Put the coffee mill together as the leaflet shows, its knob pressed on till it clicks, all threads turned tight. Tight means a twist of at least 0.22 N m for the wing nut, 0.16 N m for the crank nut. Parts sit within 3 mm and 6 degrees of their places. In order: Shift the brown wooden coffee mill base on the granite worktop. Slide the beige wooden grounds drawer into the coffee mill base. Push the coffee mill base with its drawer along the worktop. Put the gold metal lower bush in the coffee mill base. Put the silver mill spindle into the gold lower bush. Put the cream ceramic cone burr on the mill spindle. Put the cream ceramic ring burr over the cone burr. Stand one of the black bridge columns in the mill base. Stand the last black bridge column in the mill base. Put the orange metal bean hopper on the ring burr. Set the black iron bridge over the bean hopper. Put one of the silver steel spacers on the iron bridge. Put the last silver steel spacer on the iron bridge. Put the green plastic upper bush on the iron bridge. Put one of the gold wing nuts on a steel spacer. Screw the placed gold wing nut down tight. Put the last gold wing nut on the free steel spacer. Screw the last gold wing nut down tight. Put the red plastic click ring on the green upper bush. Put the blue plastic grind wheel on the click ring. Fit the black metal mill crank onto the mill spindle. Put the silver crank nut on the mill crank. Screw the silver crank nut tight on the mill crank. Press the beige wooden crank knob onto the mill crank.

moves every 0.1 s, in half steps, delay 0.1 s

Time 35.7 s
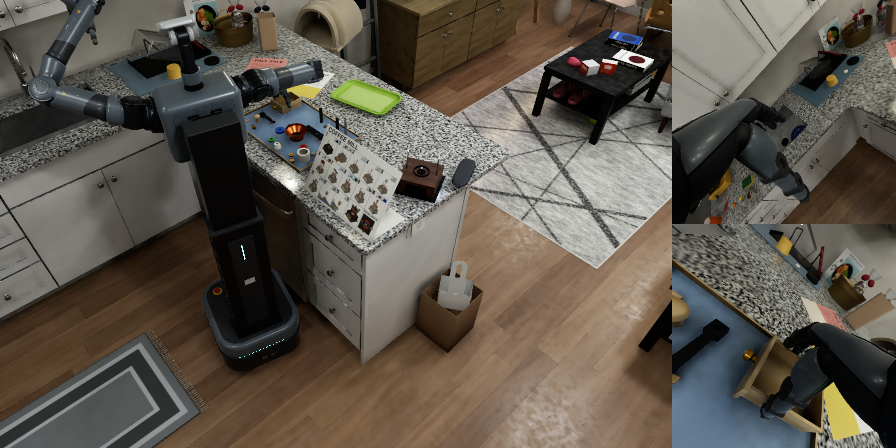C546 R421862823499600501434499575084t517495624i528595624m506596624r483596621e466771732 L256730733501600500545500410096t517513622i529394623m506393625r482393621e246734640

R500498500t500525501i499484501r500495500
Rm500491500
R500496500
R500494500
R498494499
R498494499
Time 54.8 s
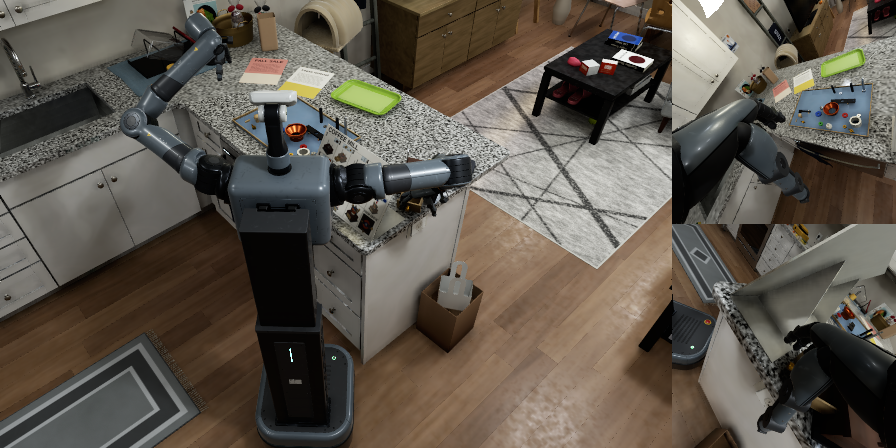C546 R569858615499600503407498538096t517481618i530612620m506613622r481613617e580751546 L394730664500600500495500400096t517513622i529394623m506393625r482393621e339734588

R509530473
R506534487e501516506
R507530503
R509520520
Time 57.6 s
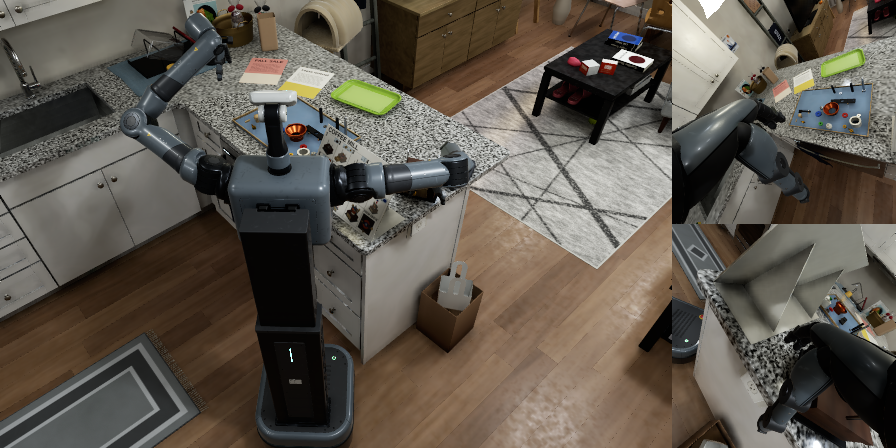C546 R579852628499600503407498538096t517481618i530612620m506613622r481613618e579757553 L394730664500600500495500400096t517513622i529394623m506393625r482393621e339734588

hold
R500500500
hold
R500496500t500502502i500500501m500497502r500496502
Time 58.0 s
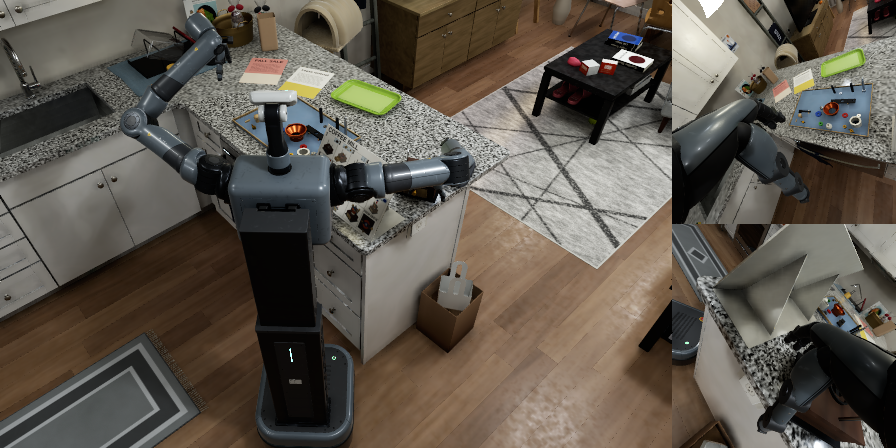C546 R578849628498600503407498538096t517481618i530612620m506613622r481613618e580754551 L394730665500600499495499400096t517513622i529394623m506393625r482393621e339734588

R500476503500502500500t500504503i500498502m500495503r501494503
R500452510500506500500t500505503i500496503m500495503
R498436522500514500500t500505502i500497501m500498500
R496428533500524500500t500511503i500494502m500497500
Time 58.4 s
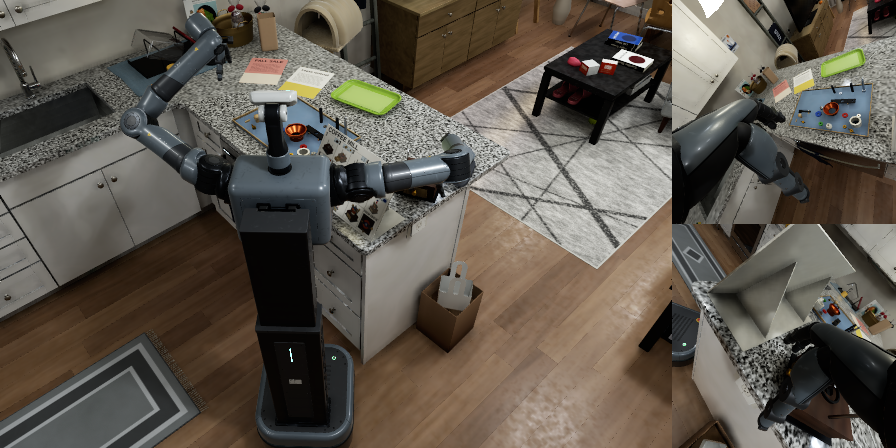C546 R578842630499600503409498541096t517485621i529610622m506608625r482607621e579751550 L394730664500600500495500400096t517513622i529394623m506393625r482393621e339734588

R495426547500532500500t500501500i500497501m500499500
R496434556498536499500
R495444563500538500500t500496499
R496452569500538500500
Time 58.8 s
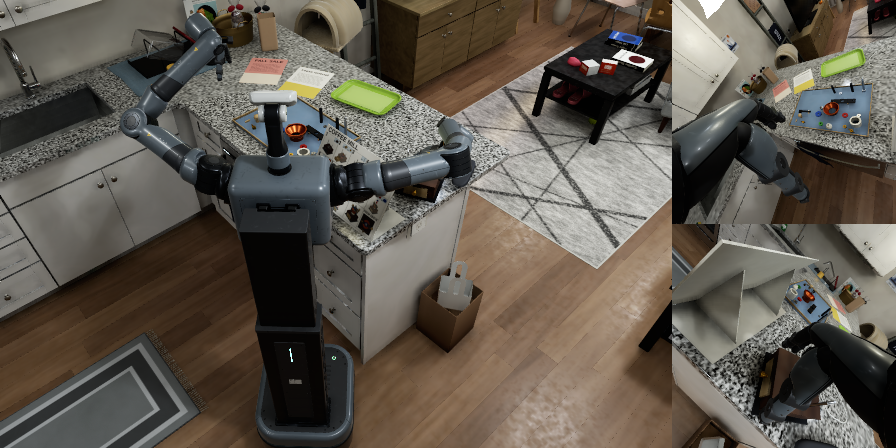C546 R578827640500600502422498562096t517488622i529603624m506607624r482607621e579744549 L394730664500600500495500400096t517513622i529394623m506393625r482393621e339734588

R496462569500538500500
R496470569500538500500
R496482569500538500500
R496490569501538498500
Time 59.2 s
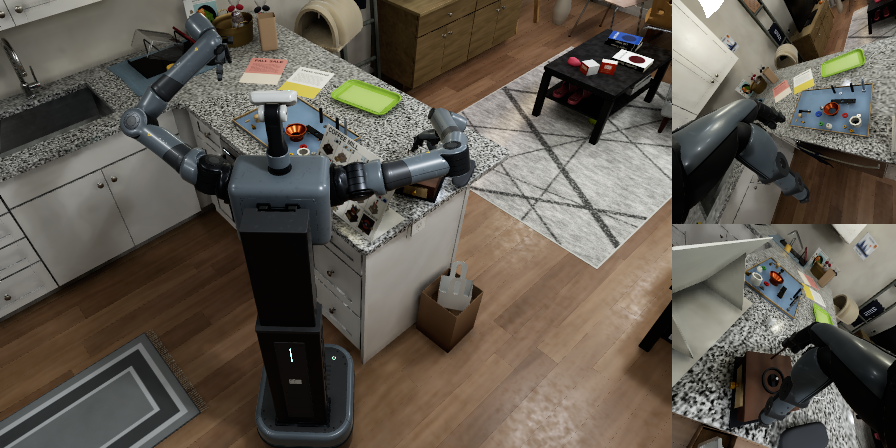C546 R577819656500600502443498582096t517487622i529603624m506607624r482607621e579745552 L394730664500600500495500400096t517513622i529394623m506393625r482393621e339734588

R496502569501538498500
R497514567500538500500e494526539
R496530566500538500500e490524544
R497544562501538498500e491536546
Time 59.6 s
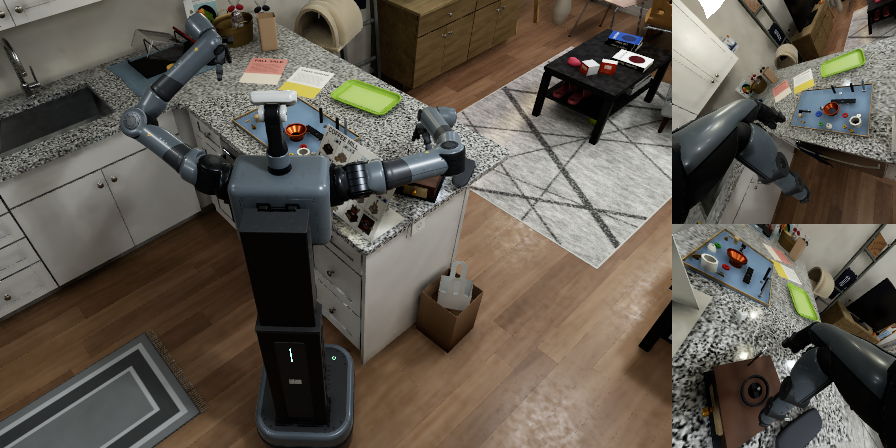C546 R576820671499600501470499595096t517487622i529603624m506607624r482607621e578751560 L394730664500600500495500400096t517513622i529394623m506393625r482393621e339734588

R496566553501536498500e487548541
R497584542501532498500e484550541
R499582527501520498500
R501572511501510498500
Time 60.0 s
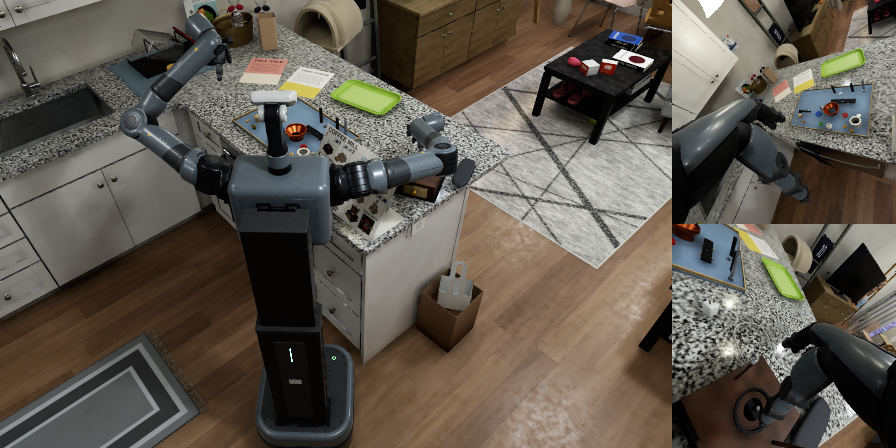C546 R575834682499600501495499600096t517487622i529603624m506607624r482607621e575760570 L394730665500600500495500400096t517513622i529394623m506393625r482393621e339734588

R500554503
R501536498501502498500
R501518498
hold
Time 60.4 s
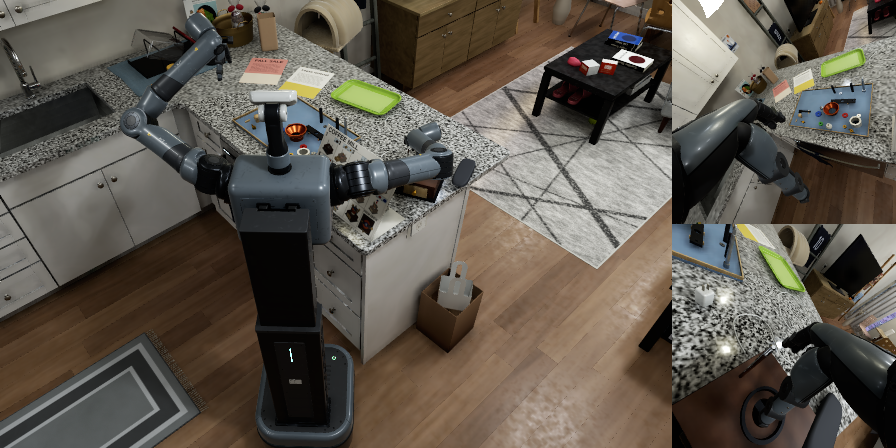C546 R575845683500600501498499600096t517487622i529603624m506607624r482607621e573767573 L394730664500600500495500400096t517513622i529394623m506393625r482393621e339734588

R498500499
hold
hold
R500508500
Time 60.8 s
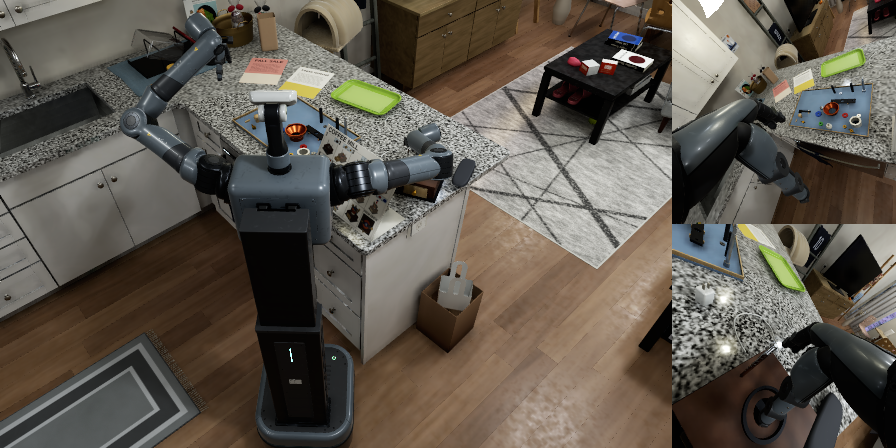C546 R575845683500600502498498600096t517487622i529603624m506607624r482607621e573767573 L394730664500600500495500400096t517513622i529394623m506393625r482393621e339734588

R498514499499500502500
R497518497
R498516499
R498514499
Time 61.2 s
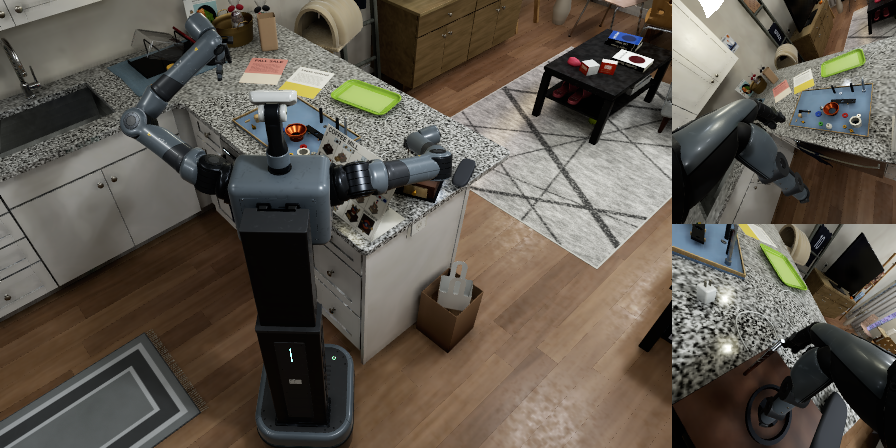C546 R575848683499600501498499600096t517487622i529603624m506607624r482607621e572768574 L394730664500600500495500400096t517513622i529394623m506393625r482393621e339734588

R500510500
R501508498
R500508497
R500510500
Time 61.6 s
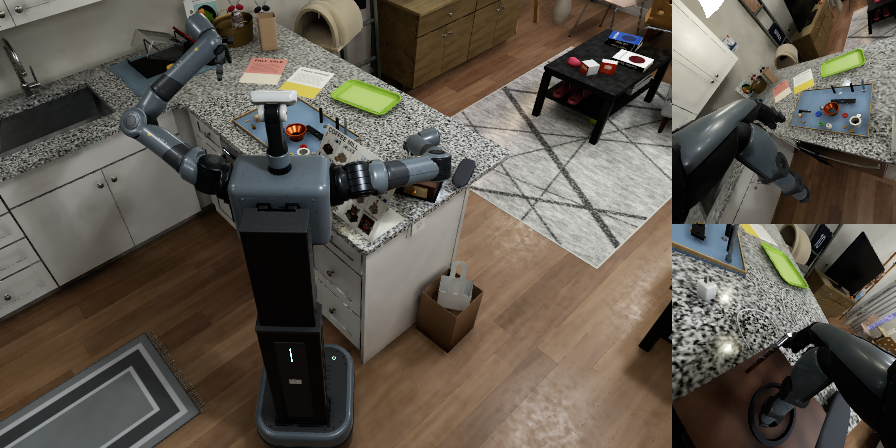C546 R575850683499600501498499600096t517487622i529603624m506607624r482607621e572770574 L394730664500600500495500400096t517513622i529394623m506393625r482393621e339734588

R500508500
R500504500
hold
hold
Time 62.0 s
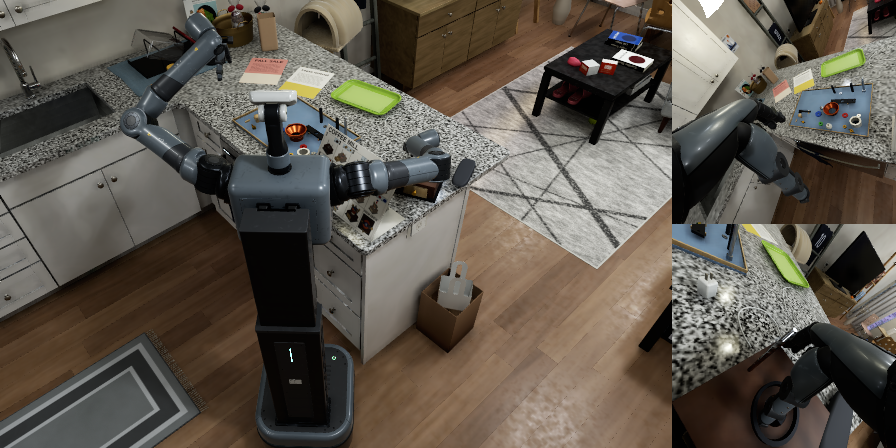C546 R575852683499600501498499600096t517487622i529603624m506607624r482607621e571771574 L394730664500600500495500400096t517513622i529394623m506393625r482393621e339734588

hold
R498500499
R495500496
R491500492
R489502488
R487502487
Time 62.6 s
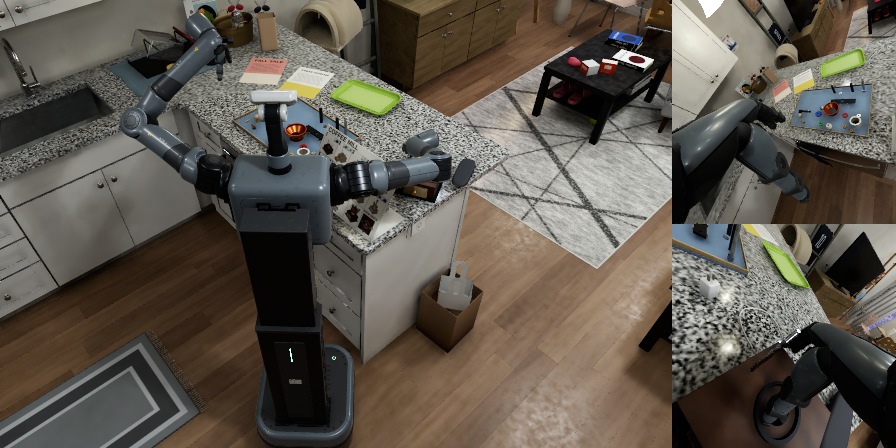C546 R574851682500600501498499600096t514490622i529603624m506607624r482607621e572770574 L394730665500600499495499400096t517513622i529394623m506393625r482393621e339734588

R486504486t504496499
R483504483t506493498
R481506482t509491498
R481506482t511487497
